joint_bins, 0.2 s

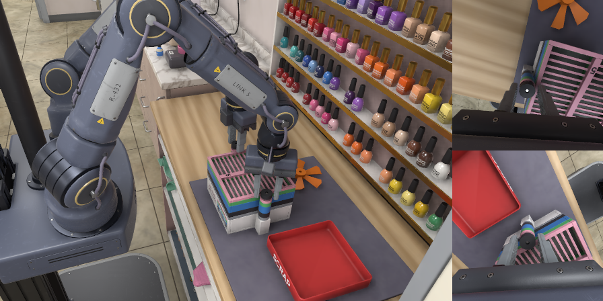R joints -29 35 -41 101 3 49 109, 464 -245 144, 0 0 -100, -89 45 0, 35. L joints -19 51 21 85 -37 63 -114, 466 -41 144, 0 0 -100, 16 -99 0, 35. Torso joints 531. Base. Camera 141 -803 755, 29 74 -61, 94 -34 3

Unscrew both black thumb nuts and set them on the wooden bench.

115 136 107 127 148 130 195 80 138 132 145 128 114 134 53 82 128 128 128 128
